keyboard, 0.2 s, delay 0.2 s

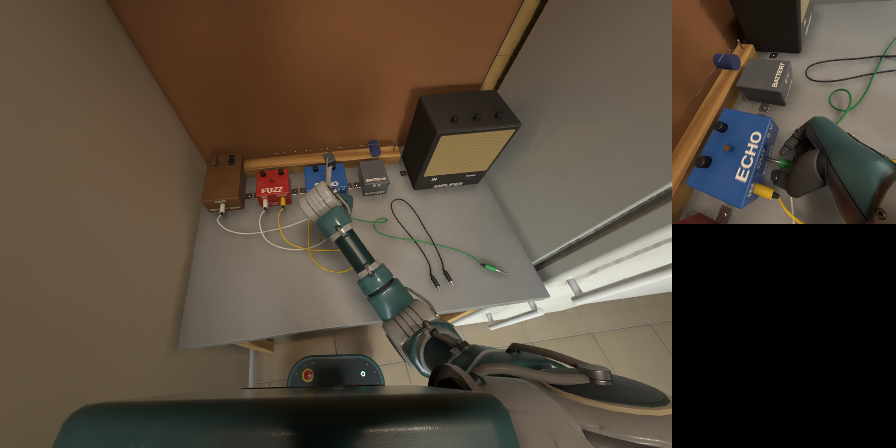R -20 624 457, -42 71 56, 90 42 13, 12, tips 15 28 125, 15 66 125, 6 43 72, -10 40 64, -22 39 57. Base. Head -1 59. Camera 669, 0 86 51, 100 0 0

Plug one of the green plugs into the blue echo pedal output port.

> d1 f2 s11 x1 middle 0 1 2 little 0 0 1
